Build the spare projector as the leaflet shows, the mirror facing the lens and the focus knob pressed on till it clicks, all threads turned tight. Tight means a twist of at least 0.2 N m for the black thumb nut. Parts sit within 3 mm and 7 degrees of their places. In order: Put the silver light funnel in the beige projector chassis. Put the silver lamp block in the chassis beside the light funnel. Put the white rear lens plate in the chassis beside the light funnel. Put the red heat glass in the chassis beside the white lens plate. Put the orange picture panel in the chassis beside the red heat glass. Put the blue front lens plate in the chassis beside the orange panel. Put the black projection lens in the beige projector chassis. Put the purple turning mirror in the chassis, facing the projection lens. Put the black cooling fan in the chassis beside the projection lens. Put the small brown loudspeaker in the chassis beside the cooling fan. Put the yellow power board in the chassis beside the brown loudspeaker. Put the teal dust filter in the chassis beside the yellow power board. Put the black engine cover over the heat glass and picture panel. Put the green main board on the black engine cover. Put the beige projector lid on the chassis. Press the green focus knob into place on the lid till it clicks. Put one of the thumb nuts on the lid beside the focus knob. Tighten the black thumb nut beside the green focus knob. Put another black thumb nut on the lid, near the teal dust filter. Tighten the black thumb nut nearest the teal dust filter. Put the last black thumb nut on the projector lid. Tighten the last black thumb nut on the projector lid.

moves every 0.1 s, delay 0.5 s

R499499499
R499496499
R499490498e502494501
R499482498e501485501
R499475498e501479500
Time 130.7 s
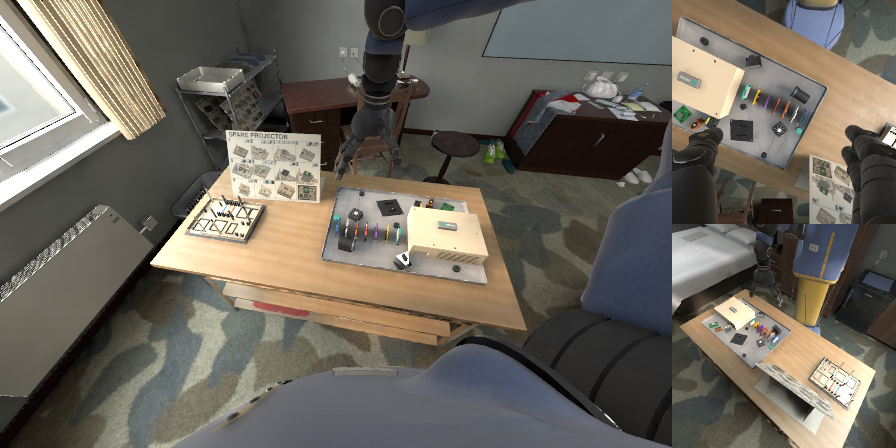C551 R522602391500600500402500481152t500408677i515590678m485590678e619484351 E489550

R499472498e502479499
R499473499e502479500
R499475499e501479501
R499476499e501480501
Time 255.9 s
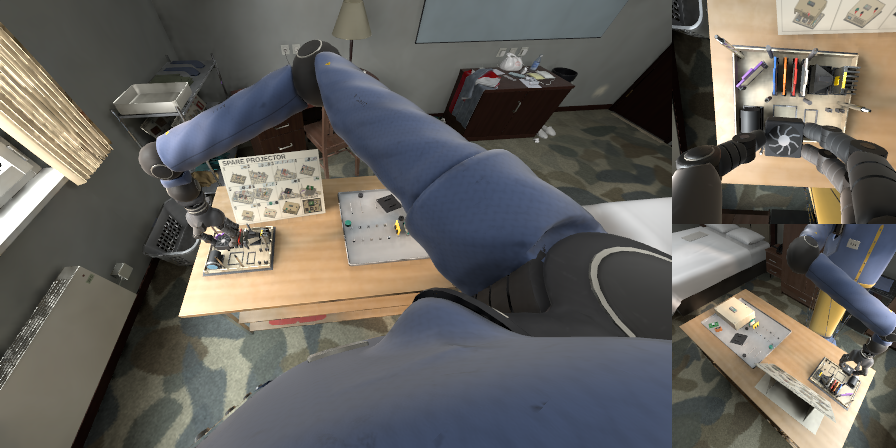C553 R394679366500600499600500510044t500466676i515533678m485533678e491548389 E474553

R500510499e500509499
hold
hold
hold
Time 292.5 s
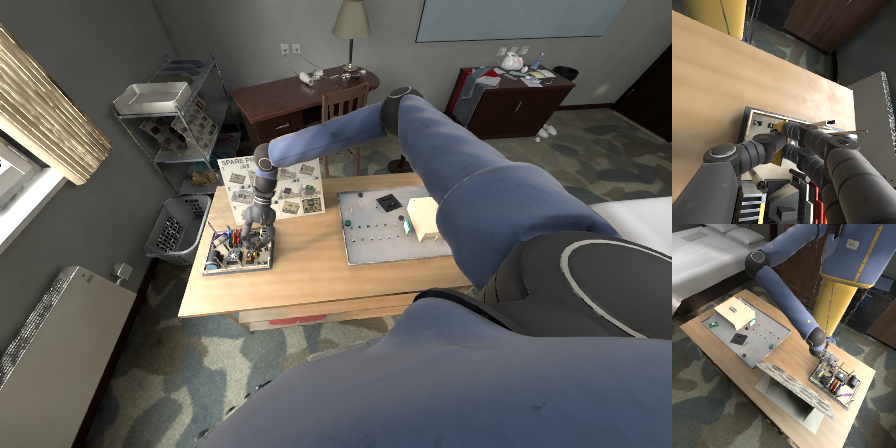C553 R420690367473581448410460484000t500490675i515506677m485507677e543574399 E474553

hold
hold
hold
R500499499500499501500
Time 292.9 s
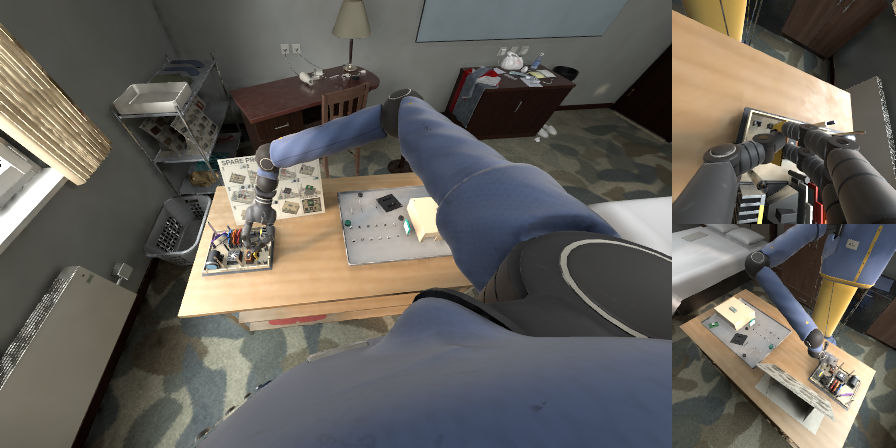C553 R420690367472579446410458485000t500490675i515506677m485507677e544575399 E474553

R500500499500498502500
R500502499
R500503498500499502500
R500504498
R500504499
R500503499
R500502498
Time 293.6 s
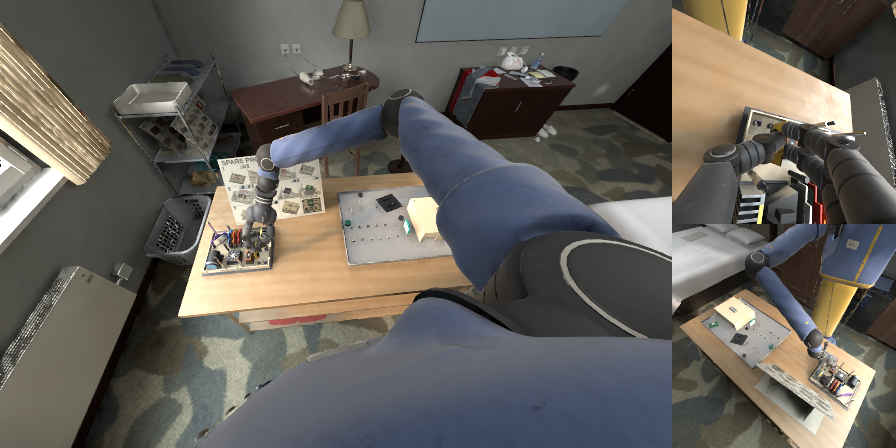C553 R420690367472579445411457483000t500490675i515506677m485507677e544576399 E474553

R500501498
hold
hold
hold
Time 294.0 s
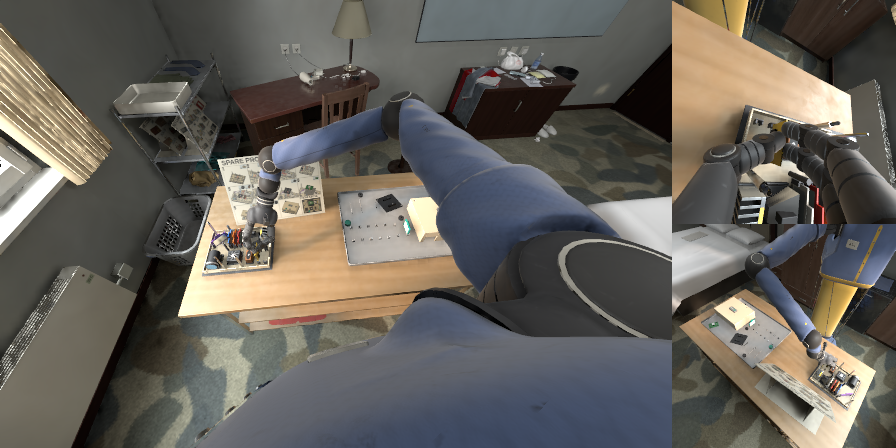C553 R420692367471578445412455483000t500490675i515506677m485507677e544577399 E474553

hold
R499502499
R499505499
R500507499
R500506499
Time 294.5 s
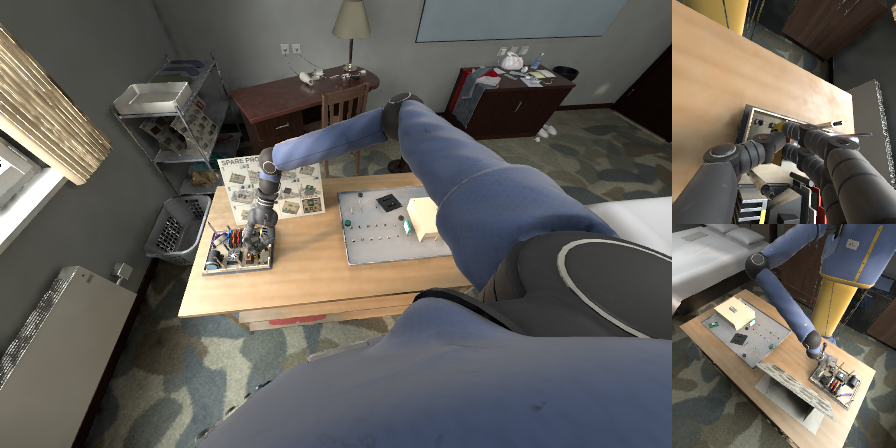C553 R420693367471578445412455483000t500491675i515506677m485507677e544578399 E474553

hold
hold
hold
hold
hold
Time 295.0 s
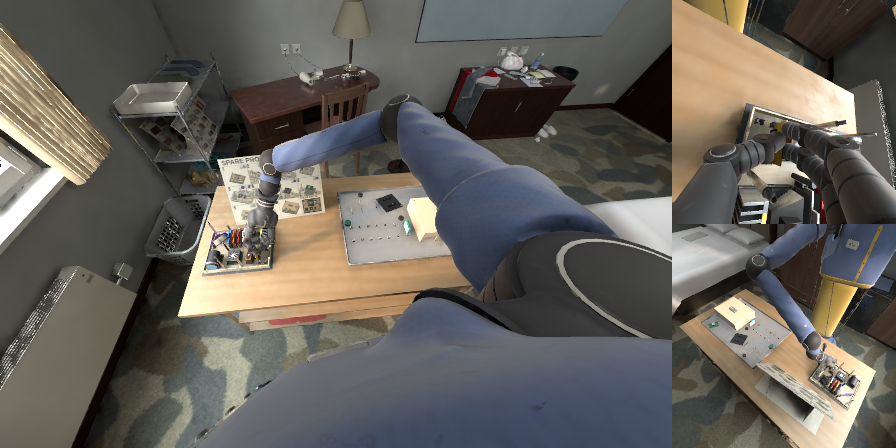C553 R420695367471578445412455483000t500491675i515506677m485507677e544579398 E474553

Rt500505498i500498499m500495498
Rt500501500i500499500m500499500
Rt500498500i500502500m500502500
Rt500497500i500503500m500503500
Rt500496500i500505500m500504500
Rt500493500i500508500m500507500
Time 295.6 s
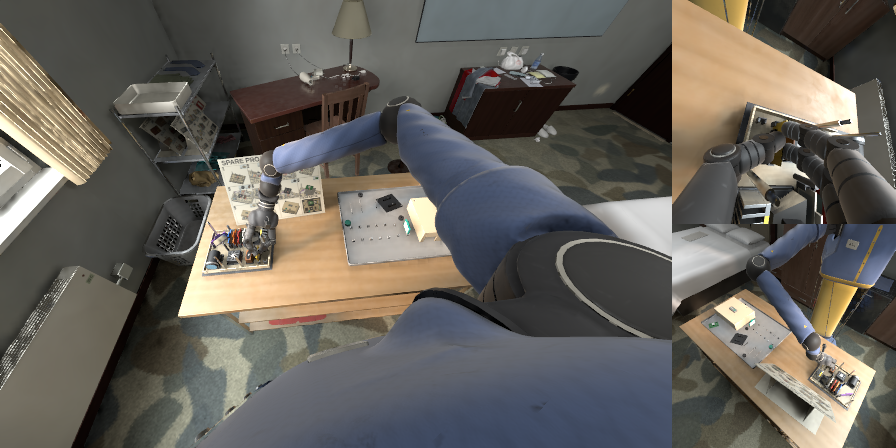C553 R420696367471578445412455483000t500490675i515506677m485507677e544580398 E474553

Rt500495500i500508500m500507500
Rt500496501i500506501
hold
Ri500502501
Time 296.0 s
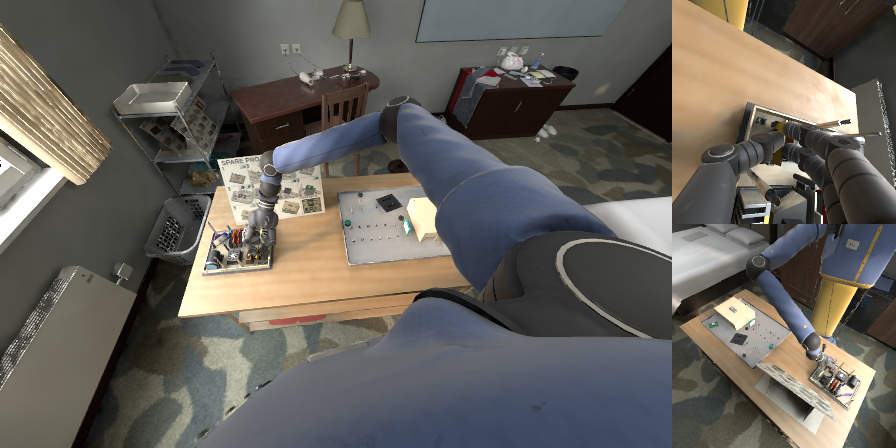C553 R420696367471578445412455483000t500488676i515508677m485509678e544580398 E474553

R500496499
R500490499
R500479499
R500468499e503482504
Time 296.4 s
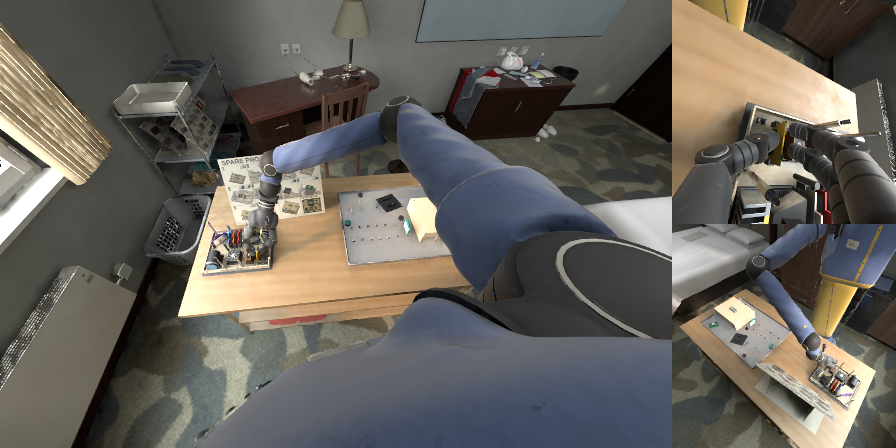C553 R420696367471578445412455483012t500482677i515516678m485517678e544579398 E474553

R508466500501500499500
R523473503502501498500
R540484507503501497500
R552492510505501496500e541484500
R559497512506501495500e545483498
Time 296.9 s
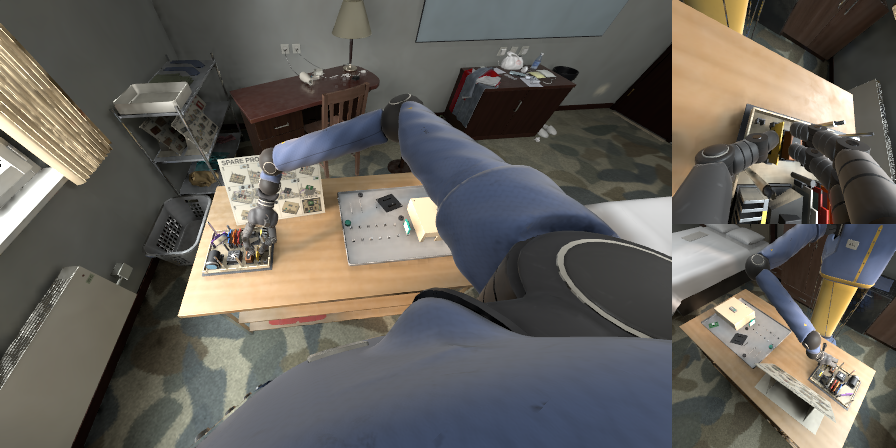C553 R420690367471579445412456483012t500482677i515517678m485517678e546575399 E474553

R563499512506502495500e546484497
R564500512506502495500e549484494
R563498512506502495500
R563500512506502494500
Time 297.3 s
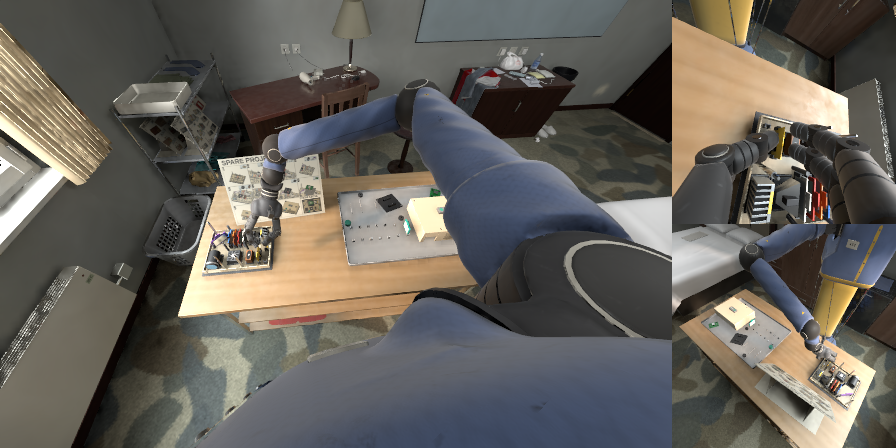C553 R432681370473581449411459482012t500482677i515517678m485517678e560568400 E474553

R563498513506502494500
R563499512506501495500e546487486
R564499512506501495500e546487484
R563499513507502495500e545489483
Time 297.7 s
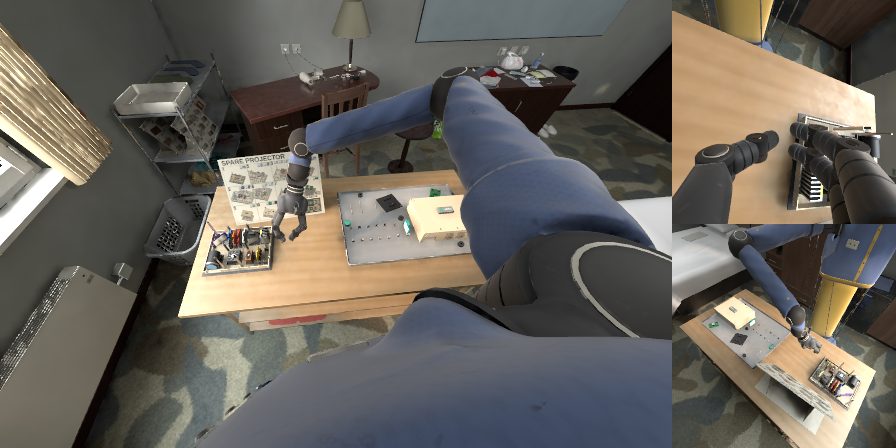C553 R458681375476587457408466482012t500482677i515517678m485517678e580561397 E474553

R564499512507502494500e544490481
R563499512507502495500e545491478
R563499512507502495500e545493476
R563498513507502495500e544494474
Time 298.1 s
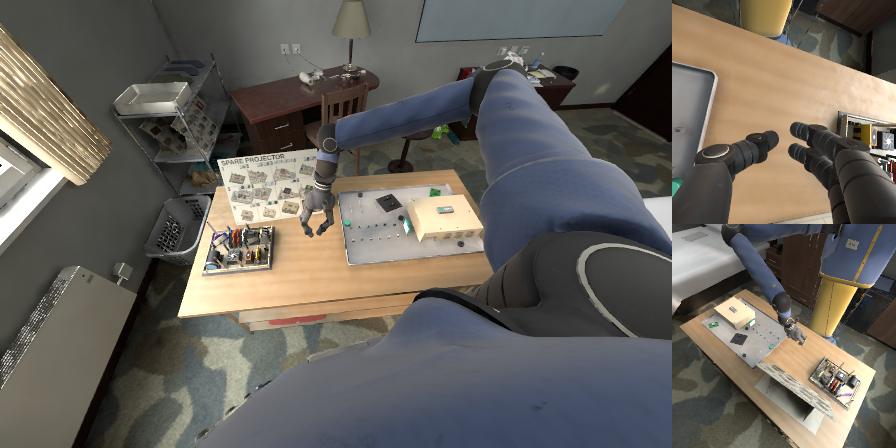C553 R485681381481592466405474482012t500482677i515517678m485517678e601556391 E474553

R564499512507502495500e544496471
R564499512507503495500
R563499512507503495500
R563499513507502495500
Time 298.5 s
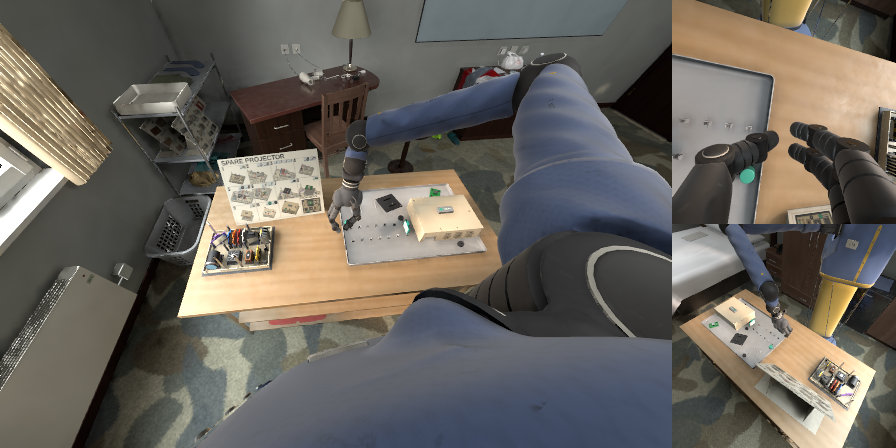C553 R508682386485596474403481483012t500482677i515517678m485517678e615553384 E474553

R562499513507502495500
R558499512506502496500
R553499510506502496500
R544499508506502496500
